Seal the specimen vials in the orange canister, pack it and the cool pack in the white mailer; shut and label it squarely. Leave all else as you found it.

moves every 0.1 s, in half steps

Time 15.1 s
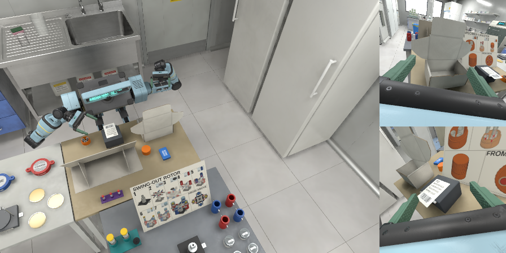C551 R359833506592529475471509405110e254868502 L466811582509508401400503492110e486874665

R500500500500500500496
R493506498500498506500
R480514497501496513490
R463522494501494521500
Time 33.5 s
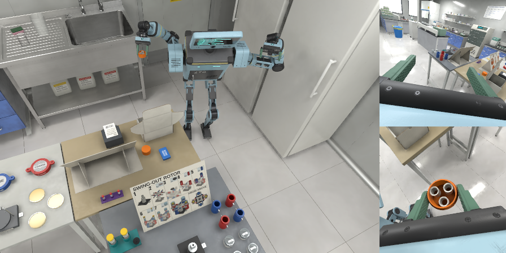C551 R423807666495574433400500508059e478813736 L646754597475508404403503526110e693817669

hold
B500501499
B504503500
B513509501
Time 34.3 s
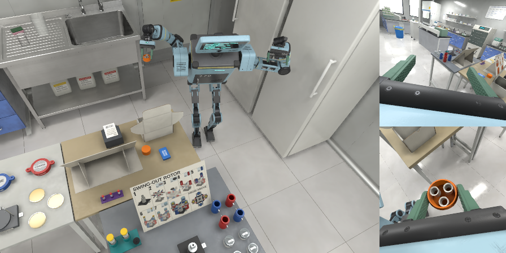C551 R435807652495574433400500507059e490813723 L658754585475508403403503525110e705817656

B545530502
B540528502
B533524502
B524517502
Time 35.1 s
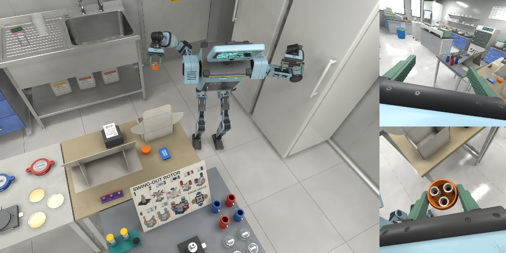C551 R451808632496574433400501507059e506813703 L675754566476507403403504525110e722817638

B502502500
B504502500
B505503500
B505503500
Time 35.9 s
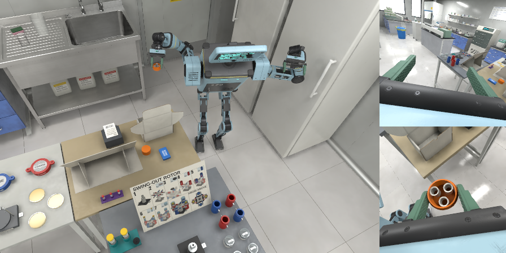C551 R454807629496574433400500507059e508813699 L678754563476508403403503525110e725817635

B507505500
B508505500
B508506501
B509506501
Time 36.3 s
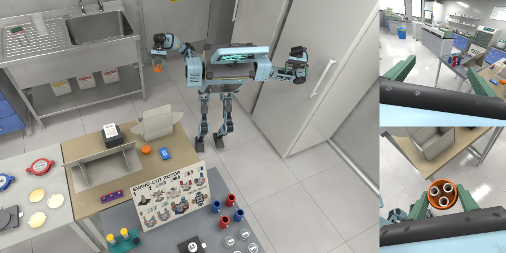C551 R457807626496574433400500506059e511813696 L681754560476508403403503524110e727817632

B509506500
B509506500
B509506501
B509506501
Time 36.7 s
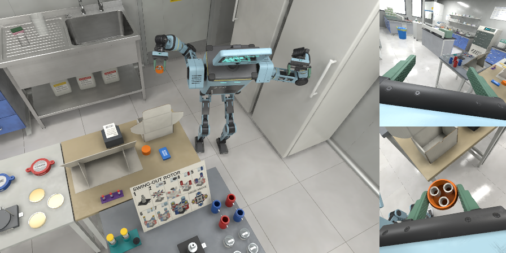C551 R460807621496574433400500506059e514813692 L684754556476508403403503524110e730817628

B509506500
B509506500
B508506500
B508506501
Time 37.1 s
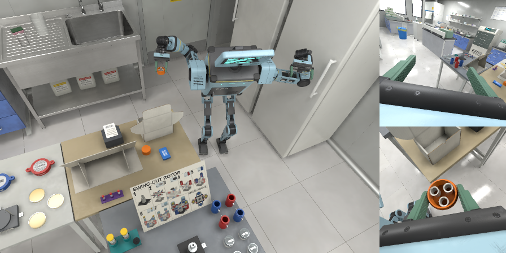C551 R463807618496574433400500506059e517813689 L687754553476508403403503524110e733817625

B508506501
B508505501
B507505500
B507505500
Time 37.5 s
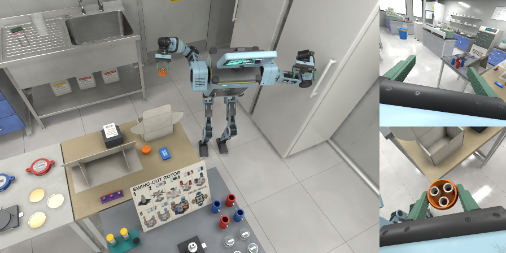C551 R466807614496574433400500506059e519813686 L690754550476508403403503524110e736817622

B506504500
B506503500
B505503500
B504503500
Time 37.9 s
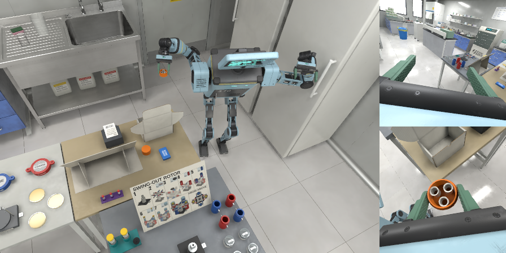C551 R468807612496574433400500506059e521813683 L692754548476508403403503524110e738817620

B503503501
B503502501
hold
B501501500
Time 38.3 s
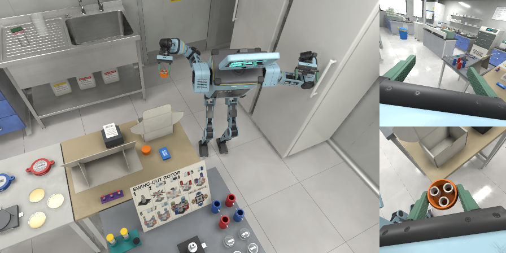C551 R469807611496574433400500506059e522813682 L693754547476508403403503524110e739817619

hold
hold
hold
hold
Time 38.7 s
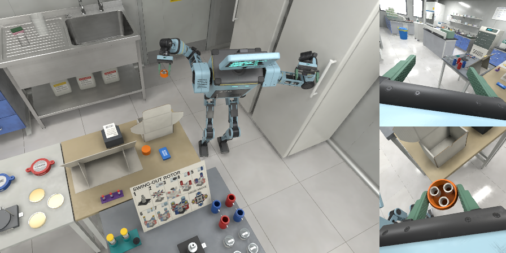C551 R469807611496574433400500506059e522813682 L694754547476508403403503524110e739817619

hold
hold
hold
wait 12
L504526499497506503496
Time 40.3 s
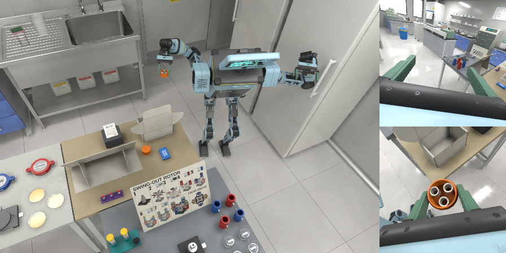C551 R469807611496574433400500506059e522813682 L693754547476507403403504524109e739817619

L510554499496512507490
L516580496494518508500
L518596496493524510494
L518604496493526513500
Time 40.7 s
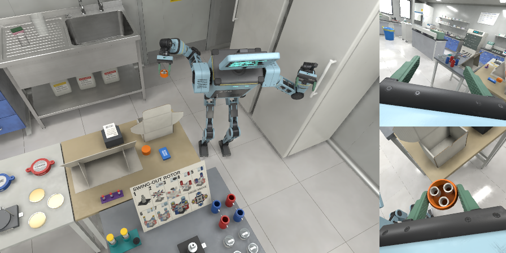C551 R469807611496574433400500506059e522813682 L697773546462500408408498538094e729843616

L517604497493526513492
L509600489493528513500
L496588479493532510495
L471550464497536506500
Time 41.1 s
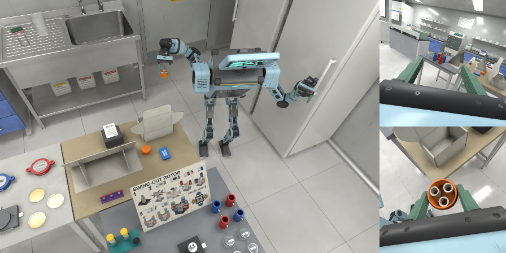C551 R469807611496574433400500506059e522813682 L697793543442491419419493558081e709866615

L447510451501536501500
L432472444504530499500
L427448445507524496500
L427434448507518493500e563424433
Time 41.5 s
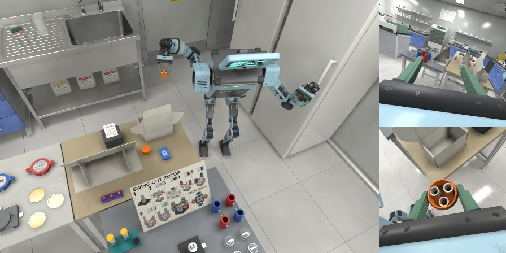C551 R469807611496574433400500506059e522813682 L682786531426495433434492574081e715859605

L430430451506514492500e559414429
L429428452506514492500e553404432
L429430452507512490500e544396430
L429436452507512490500e527400424
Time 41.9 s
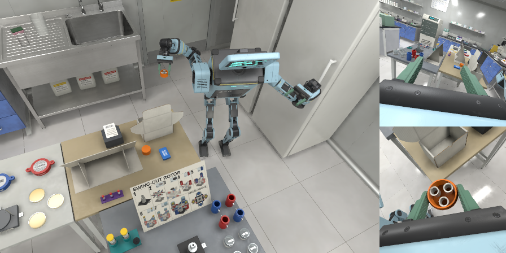C551 R469807611496574433400500506059e522813682 L667771520419504441441493581081e727839589

L429444452509510489500e506408414
L426452449510508485500
L419462448510508482500
L413488445513504476500
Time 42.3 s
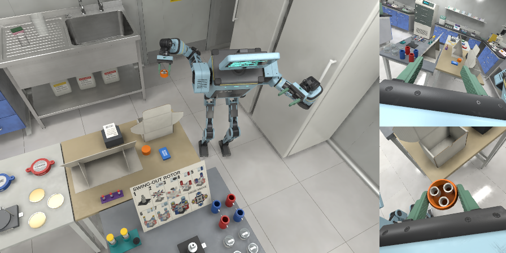C551 R469807611496574433400500506059e522813682 L650763509416518449447493584081e725820570

L413516445515500472500
L419538448513498468500
L424552451513496465500
L440554458510500470500
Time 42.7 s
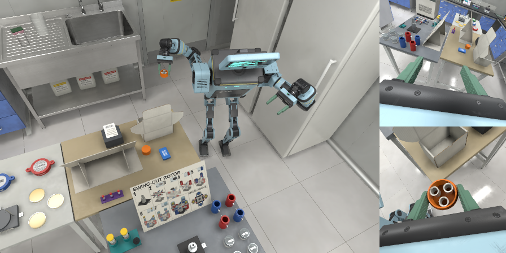C551 R469807611496574433400500506059e522813682 L633772498424543452445497584081e715809555

L455546465506504477500
L478530477502504487500
hold
hold
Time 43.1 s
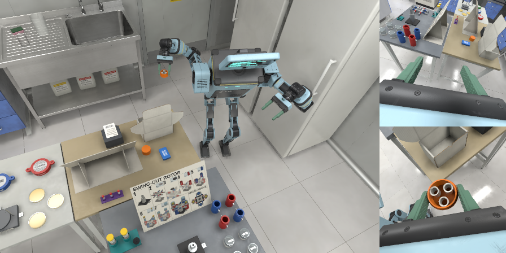C551 R469807611496574433400500506059e522813682 L629778494426550454447500585081e710807550

hold
hold
B503502500
B510506501
B518512502
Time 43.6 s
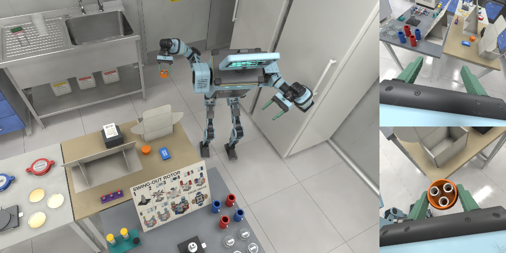C551 R470808610497574433400501506059e524813681 L629777493427550454447500585081e711807549

B526518502
B534523503
B540527504
B546530504
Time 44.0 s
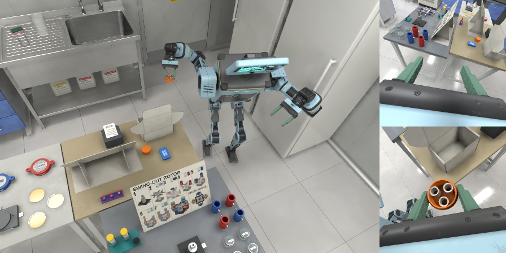C551 R481807596497574433400501505059e534813668 L642777481427550453446500584081e723807538

B550533504
B553535505
B554537505
L500500500 B555537505
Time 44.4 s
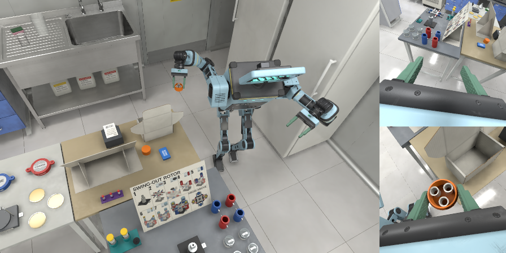C551 R497807577498574433400500503059e551813646 L659778463428550452445500584081e742807519

B555537505
B553535505
B549533504
B545530504
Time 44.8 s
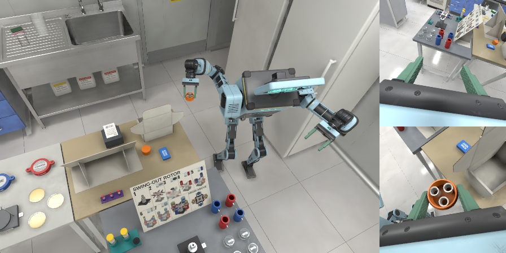C551 R518807551499574433400500502059e568813625 L682778441428550451444500583081e761807500

B540527504
B533522503
B526517502
B518512502
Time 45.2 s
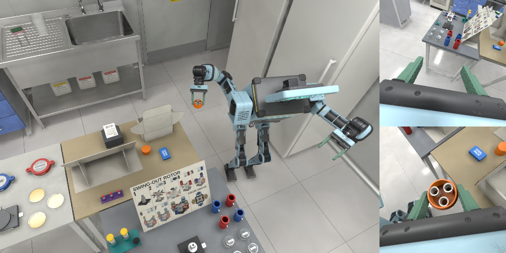C551 R531807537499574433400500501059e580813611 L695778428429550451443500582081e774807488

B510507501
B505501501
B509494502
B519488504
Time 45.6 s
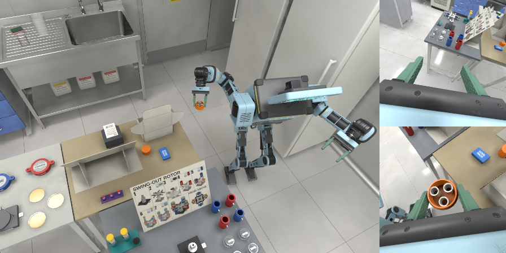C551 R533807534500574433400500501059e581813607 L698777426429550450443500582081e775807485

B531482506
B540476509
B548472511
B552469511
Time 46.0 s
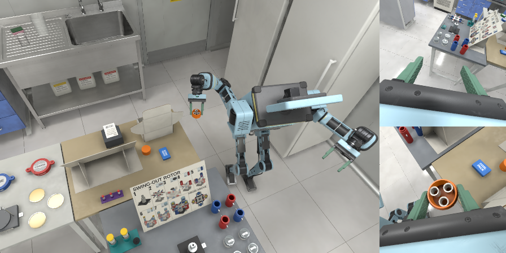C551 R526807513501574433400500498059e573813588 L693777409430550449441500581081e770807471

B555467512
B556467512
B554469512
B548472511
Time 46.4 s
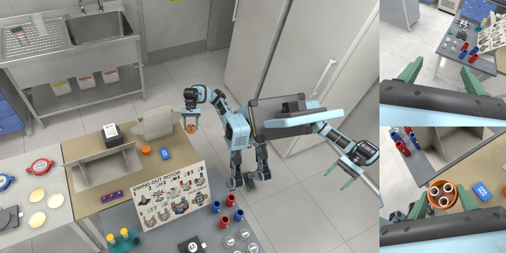C551 R517808482504574433400500495059e562813559 L689778384432550446438500578081e764807449

B542475509
B534479507
B524485505
B513492503
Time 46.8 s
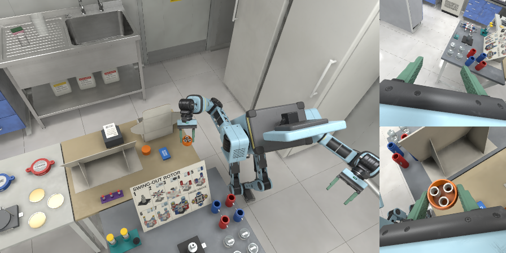C551 R512808462506575434400501492059e556813540 L686778367433550445436500577081e760807435

hold
hold
hold
hold
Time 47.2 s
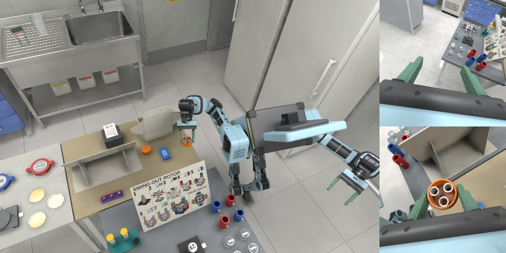C551 R513807462505574433400500492059e556813539 L686777368433550444436500577081e759807434

hold
hold
hold
R486516494500506500500
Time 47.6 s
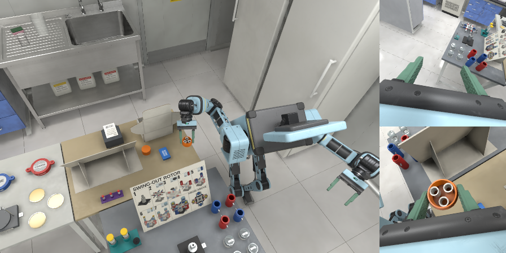C551 R512807461506574433400500492059e555813539 L686778367433550444436500577081e759807434

R468536487500514500500
R451554478500522500500
R438564474500528500500
R434572472500530500500
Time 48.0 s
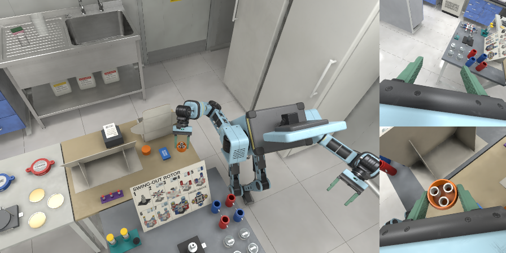C551 R503818457496574433400501507059e554817538 L686778367433550445436500577081e759807434

R433574471500530503500
R433574471500532503500
R433574473500532500500e479538481
R433574473500532500500
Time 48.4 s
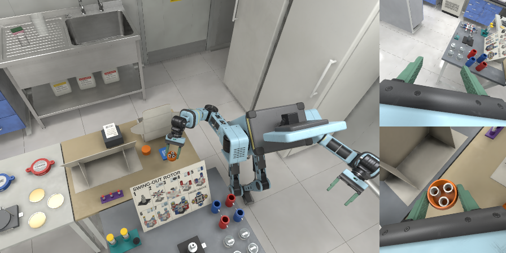C551 R489834451481574436404501529059e550824534 L686777367433550445436500577081e759807434

R431574472501532501500
R433574473501532501500
R434574475500530500500
R442570478499526501500
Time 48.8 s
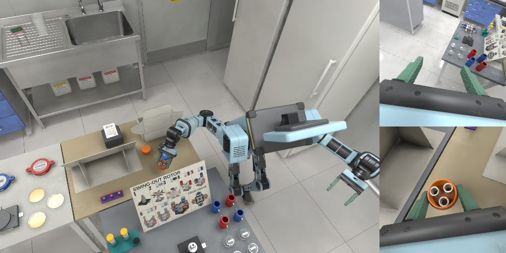C551 R474850445468575442413501549059e544832529 L686778367433550445436500577081e759807434

R455568482500522503500
R475560491
R489550497500504500500
R497536500
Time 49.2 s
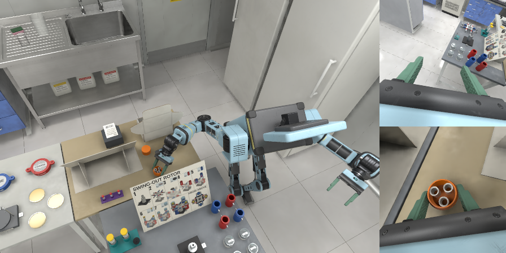C551 R468862442461574445418500557059e543838525 L686778367433550445436500577081e759807434

R501526501
R501512501
hold
hold
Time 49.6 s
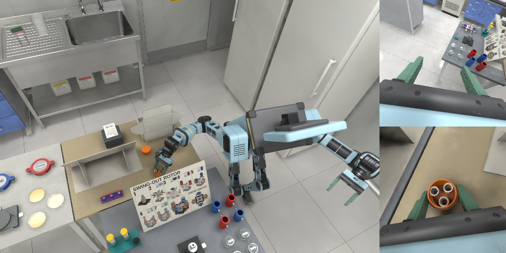C551 R468866442461574445418500557059e544840525 L686778367433550445436500577081e759807434

R500504500501500499517
hold
hold
hold
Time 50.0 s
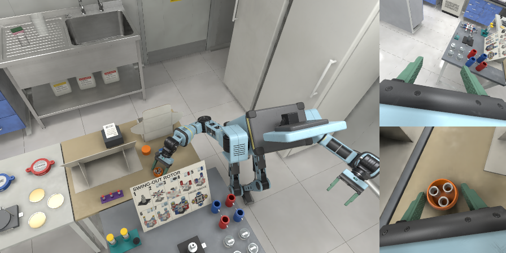C551 R468867442462575445418500557076e544840525 L686778367433550445436500577081e759807434

R500496500
R503478503
R501458504500502500495
R486440494499504501500e473480498
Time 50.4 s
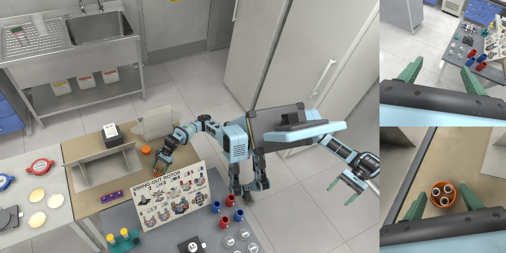C551 R468860443461574446419500558071e543838526 L686778367433550445436500577081e759807434

R465432481499508501491
R437450461497512503500
R417474446497516503491
R411488439497518503500
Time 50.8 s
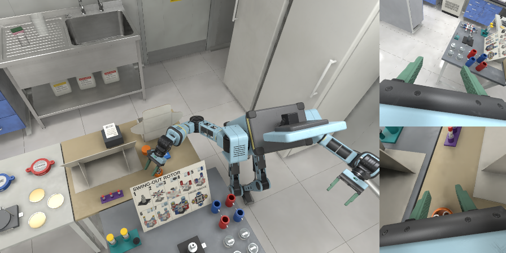C551 R454851434455573448425500566053e529834519 L686777367433550445436500577081e759807434

R411488439496518504491
R411488439496518504500
R409488438496520504491
R411490439497520506500
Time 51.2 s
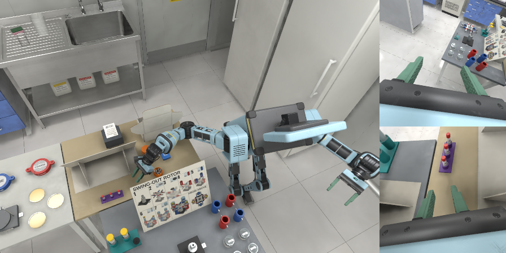C551 R435849420446570453434500575035e514832505 L686778367433550445436500577081e759807434

R413490442499518504495
R427490451497514503500
R447494462497512503500
R471498481
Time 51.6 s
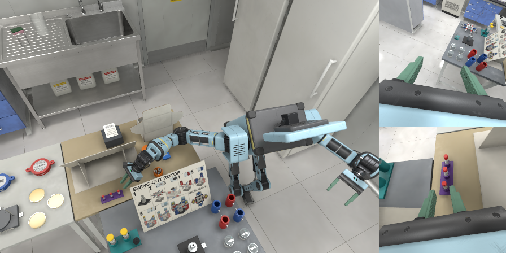C551 R421847411441569457442500581030e504828490 L686778367433550445436500577081e759807434

R489498494
hold
hold
R489518494
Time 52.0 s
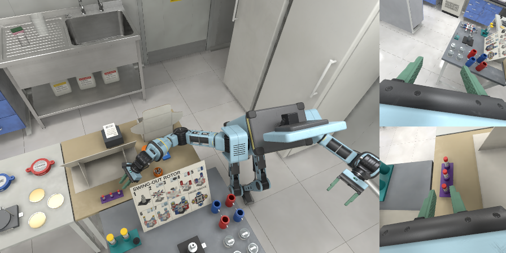C551 R420847411440568458442500582030e503828489 L686778367433550445436500577081e759807434

R479532490
R475538485
R478534485
R480530486
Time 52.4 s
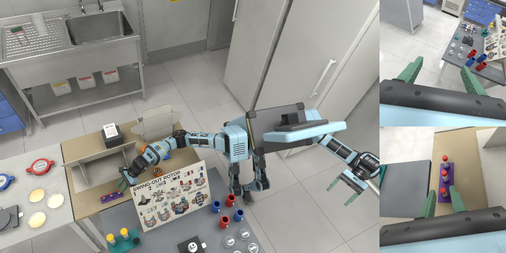C551 R415854408441568458442500582030e502829484 L686778367433550445436500577081e759807434

R483526488
R489518494
hold
hold
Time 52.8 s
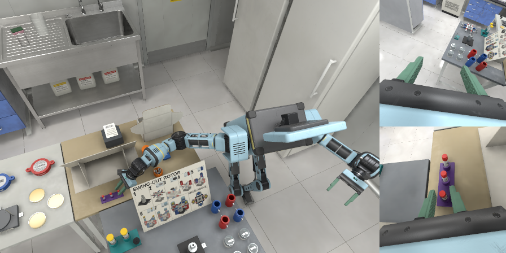C551 R413858406441568458442500581030e502829482 L686778367433550445436500577081e759807434

R500498500500500500478
hold
R500500500
hold
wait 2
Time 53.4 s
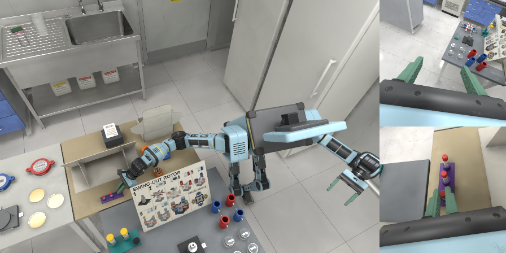C551 R413858406441568458442500581012e501829482 L686778367433550445436500577081e759807434

R500478500
R504456501
R521444513
R541450530500498500500e518506541
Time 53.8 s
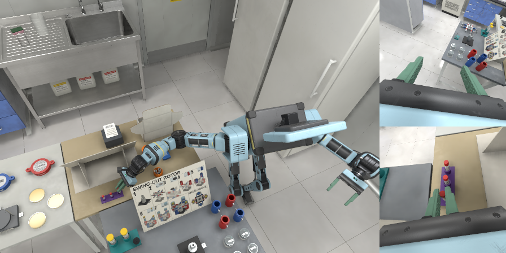C551 R415850407441568458442500582012e501827484 L686778367433550445436500577081e759807434

R561472546500494500500e532518561
R577492554500492500500
R584502558500492500500
R584502558500494500500
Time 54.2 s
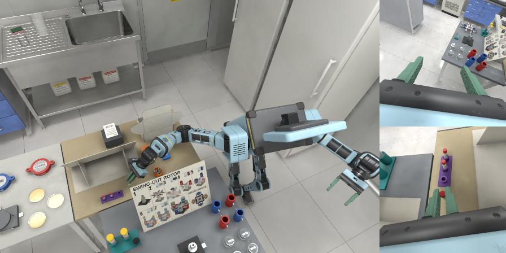C551 R430846418442568455439500579012e510832499 L686778367433550445436500577081e759807434

R584502558501494499500
R584504558501492499500
R582504559499492499500
R585504559499492499500
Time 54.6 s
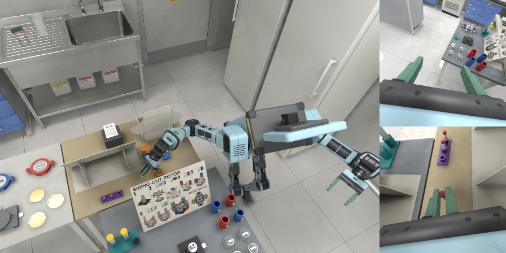C551 R448847431444568452435500576012e524835514 L686778367433550445436500577081e759807434

R585504559500492500500
R585502559501492499500
R584504558500492497500
R581504555499494499500
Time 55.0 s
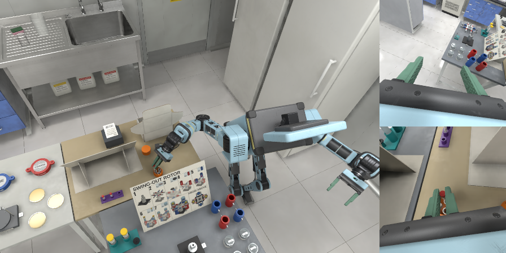C551 R466847444447568450431500573012e542836526 L686778367433550445436500577081e759807434

R569502548500494500500
R550502535
R528502517
hold
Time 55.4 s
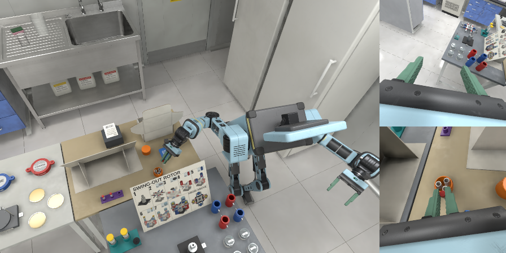C551 R477847452448568448429499571012e556836532 L686778367433550445436500577081e759807434

hold
hold
hold
hold
R480500488
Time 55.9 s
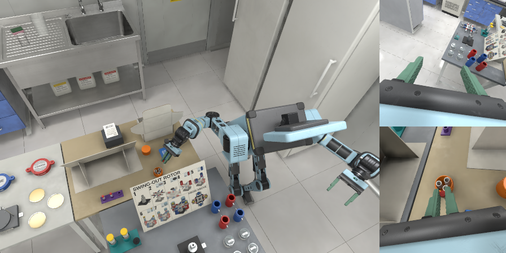C551 R477847452448568448429500571012e556836532 L686778367433550445436500577081e759807434

R458500474
R444502462
R443506461
R461516474
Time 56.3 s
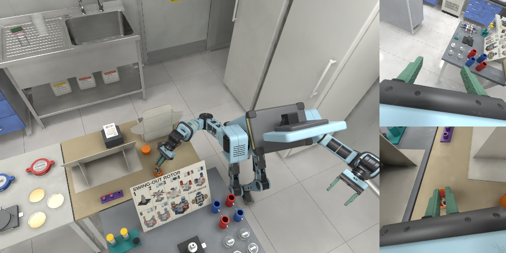C551 R468847446448568448429500571012e543836527 L686778367433550445436500577081e759807434

R482526487
R494528497
R499528499
R500534500
